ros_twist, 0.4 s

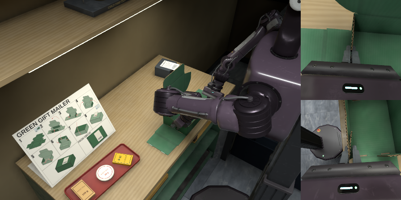R 319 -257 47, 10 57 -82, 99 -15 1, 9. L 429 -71 33, 51 -7 -85, -14 -99 0, 3. Base. Camera 64 793 1076, 37 -63 -68, -87 -50 -1

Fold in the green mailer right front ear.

right_twist: {linear: {x: 0.000, y: 0.001, z: 0.002}, angular: {x: 0.01, y: 0.00, z: 0.00}}
right_gripper: {position: 0.040}
left_twist: {linear: {x: 0.000, y: 0.000, z: 0.000}, angular: {x: 0.00, y: 0.00, z: 0.00}}
left_gripper: {position: 0.000}
cmd_vel: {linear: {x: 0.000, y: 0.000}, angular: {z: 0.000}}
